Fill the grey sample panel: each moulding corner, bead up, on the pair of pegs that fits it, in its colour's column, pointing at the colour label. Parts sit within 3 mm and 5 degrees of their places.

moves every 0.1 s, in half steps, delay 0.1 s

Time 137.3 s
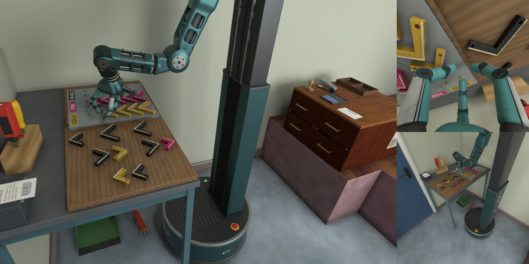C533 R413634487462592485439464429033t500475653i522513652m479512652e486581505

R503500477454594506500
R501500477457596493500
R501500477460596481500
R501500477468594469500
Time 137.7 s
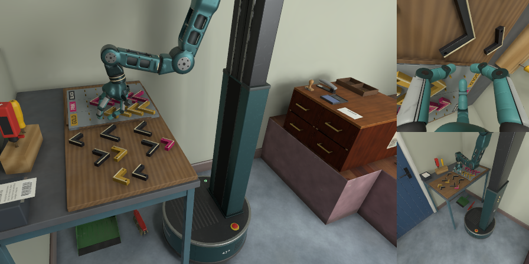C533 R414634482455588488411454499033t500475653i522513652m479512652e487582507

R500500476475590457500
R499502473484582445500
R497504471492574442500
R499506471496574453500
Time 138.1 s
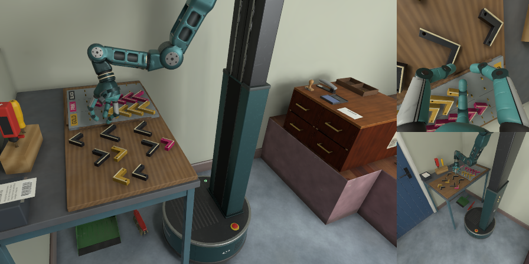C533 R415635476485599497419490558033t500475653i522513652m479512652e473575504

R504506471501578468500
R506504472501586483500
R507504473500590496500
R508502475497584501500
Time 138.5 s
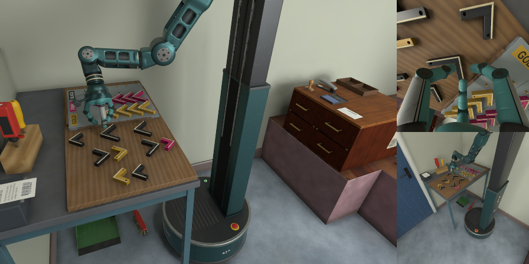C533 R416636470501600501468500595033t500475653i522513652m479512652e473575504

R507502479499572502500
R503504484499552502500
R500508489499534502500
R500512496500518500500
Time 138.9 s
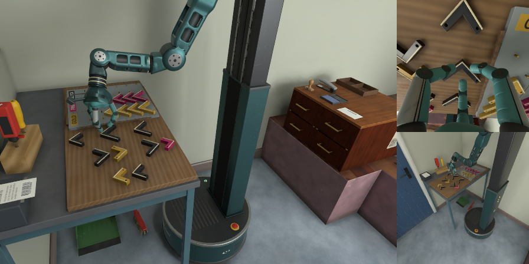C533 R416637466500600500508500600033t500475653i522513652m479512652e480579504

R501514498500508500500
R502512501
R502510501
hold
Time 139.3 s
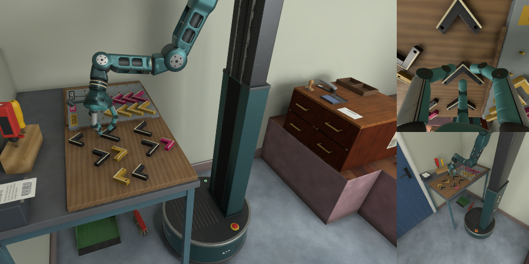C533 R417640466500600500512500599033t500475653i522513652m479512652e481579504

hold
hold
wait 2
R502508501
R502516501500498500500t500503500i498499500m502499500
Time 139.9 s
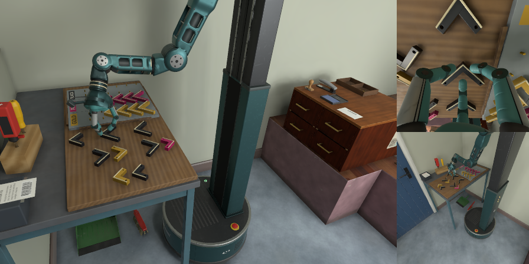C533 R417641466500600500512500599033t500475653i522513652m479512652e481579504

R500520500t500505500i496498500m504498500
R497520501t500505500
R500516500t500505500i496498500m504498500
R500510500t500505500i496498500m504498500
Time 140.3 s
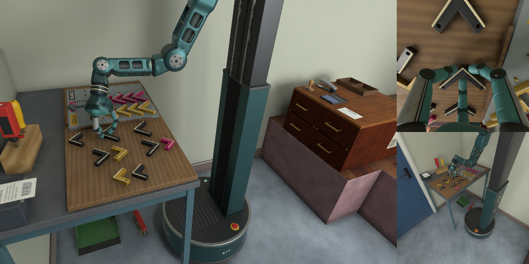C533 R417645466501600500511500599024t500480653i518511652m483510652e481579504

Rt500505500i496498500m504498500
R500502500t500501500i496498500m502499500
Ri496497500m500500499
R500500500t500508496i492495495m510495495
R500492500t500516493i483490490m518489490
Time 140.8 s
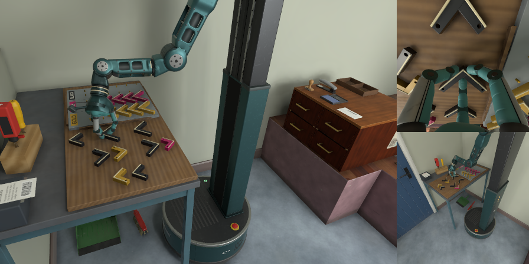C533 R417645466500600500511500599020t500482653i515509653m484509653e481579504

R500480500t500516492i484490489m519489489
R500468500t500514493i485491491m518489490
R502462505
R500466524
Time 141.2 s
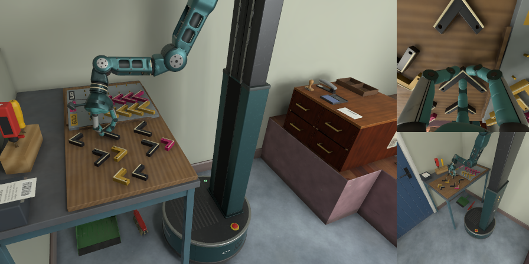C533 R417640466500600500511500599016t500484652i514508652m485509652e481579505

R501476548
R501488583
R502496612
R504500628t500514493i484491491m519489489
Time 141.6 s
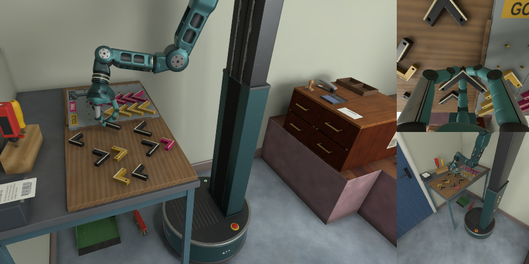C533 R417636480500600499511501599016t500484652i514508652m485509652e484581511

R502500632t500516492i482490489m521487487
R504500632t500518490i480489487m523486485
R502500632t500519490i479488486m524485484
R502500632m524485484
